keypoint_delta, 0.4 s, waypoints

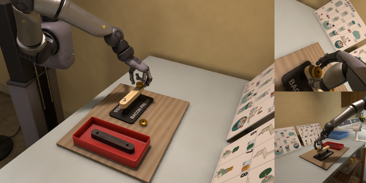R 21 465 782, -1 100 0, 97 1 -23, 34, tips 12 16 104, 20 63 105, 5 63 105, -8 34 55. Base. Camera 559, 1 54 84, 100 -3 0

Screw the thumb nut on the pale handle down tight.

R499500496511501449493499551t500500500i500499500r500500500 B500500500
